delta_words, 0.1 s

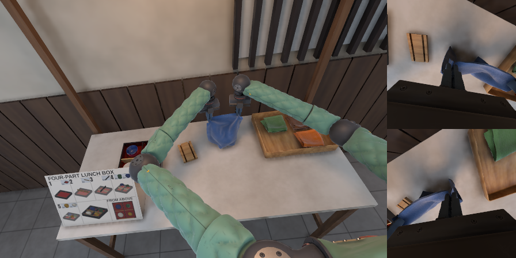R 172 857 872, -1 100 0, 99 1 -12, 4. L 2 856 848, -1 100 0, 98 1 20, 4. Base. Camera 1878, -8 74 67, 99 10 0

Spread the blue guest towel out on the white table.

R right 3 up 26 near 14 ccw 4 close 4 L right 2 up 25 near 11 cw 3 close 4 B500500500
